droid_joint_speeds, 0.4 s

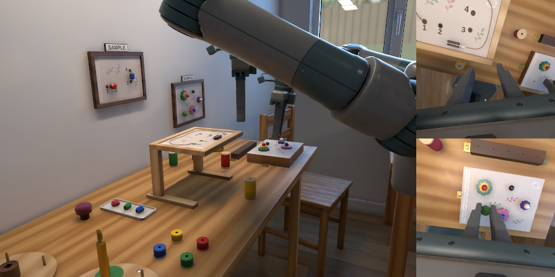R joints 105 31 -96 112 -83 84 -116, 565 -98 101, 12 3 -99, 28 -96 0, 19. L joints 126 36 -106 110 119 -86 108, 523 158 213, 0 0 -100, 63 -77 0, 51. Torso joints 555. Base. Camera -62 858 380, 70 -67 -25, -70 -72 -3

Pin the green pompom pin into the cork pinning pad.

[-0.03, 0.00, -0.01, 0.10, -0.04, -0.02, 0.10, 0.93, 0.00, 0.00, 0.00, 0.00, 0.00, 0.00, 0.00, 0.60, 0.000, 0.000, 0.000, 0.000]
